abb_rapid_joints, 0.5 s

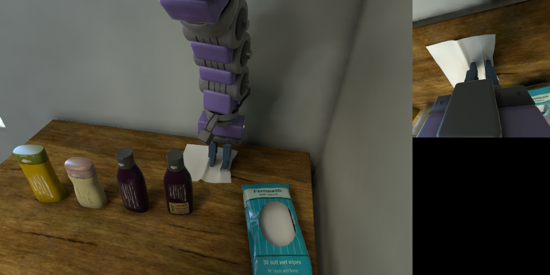R joints 9 30 -13 11 2 15 -11, 637 105 14, -2 2 -100, 45 -89 -3, 21. Torso joints 192. Camera 223 -217 483, 60 52 -61, 65 -76 -2
MoveAbsJ [8.8,30.2,-12.8,10.9,2.0,15.5,-11.5], vmax, fine, tool0;
g_MoveTo 20.8;
Set_torso [192.4];

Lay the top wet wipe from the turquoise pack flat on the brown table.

MoveAbsJ [6.1,29.8,-13.1,11.8,0.3,14.7,-6.9], vmax, fine, tool0;
g_MoveTo 72.3;
